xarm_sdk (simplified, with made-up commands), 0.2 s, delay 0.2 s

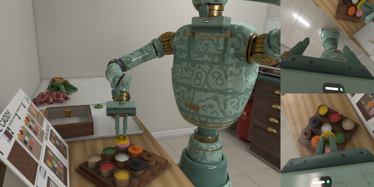R 548 -55 933, 39 46 -79, 76 -65 0, 14. L 358 152 1222, 0 -1 -100, 0 -100 1, 110. Base. Camera 1019 510 1296, -68 -68 -27, -71 70 2
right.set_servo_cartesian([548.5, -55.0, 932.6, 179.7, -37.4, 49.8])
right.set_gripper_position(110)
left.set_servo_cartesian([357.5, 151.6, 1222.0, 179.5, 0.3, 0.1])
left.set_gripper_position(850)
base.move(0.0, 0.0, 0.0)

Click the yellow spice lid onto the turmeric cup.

right.set_servo_cartesian([597.6, 5.4, 919.7, 179.3, -37.4, 45.4])
right.set_gripper_position(1)
left.set_servo_cartesian([357.3, 151.6, 1222.0, 179.4, 0.3, 0.1])
base.move(-0.1, -0.1, 0.0)
